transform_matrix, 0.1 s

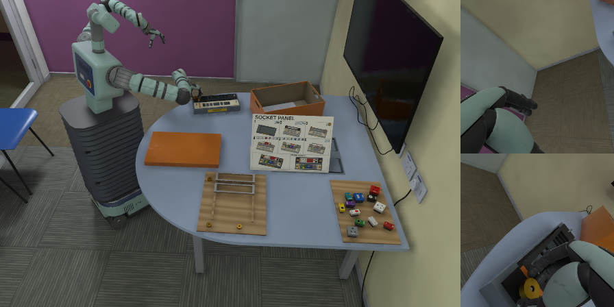R 536 -190 61, 0 -1 -100, 93 -36 0, 26, tips 12 18 104, 20 57 105, 5 57 105. L 460 101 332, 0 0 -100, -100 0 0, 81, tips 13 10 103, 18 -89 104, 3 -89 105. Base. Camera -565 -1852 1419, 47 56 -68, 77 -63 2
right matrix: 0.358 0.934 0.001 0.536 0.934 -0.358 -0.007 -0.190 -0.007 0.004 -1.000 0.061; gripper: 0.026; thumb: 0.012 0.018 0.104; index: 0.020 0.057 0.105; middle: 0.005 0.057 0.105
left matrix: 0.001 -1.000 -0.001 0.460 -1.000 -0.001 0.001 0.101 -0.001 0.001 -1.000 0.332; gripper: 0.081; thumb: 0.013 0.010 0.103; index: 0.018 -0.089 0.104; middle: 0.003 -0.089 0.105
base: 0.000 0.000 0.000

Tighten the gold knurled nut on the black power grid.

right matrix: -0.087 0.996 0.004 0.534 0.996 0.087 -0.006 -0.190 -0.006 0.003 -1.000 0.060; gripper: 0.038; thumb: 0.013 0.014 0.104; index: 0.020 0.064 0.105; middle: 0.005 0.065 0.105
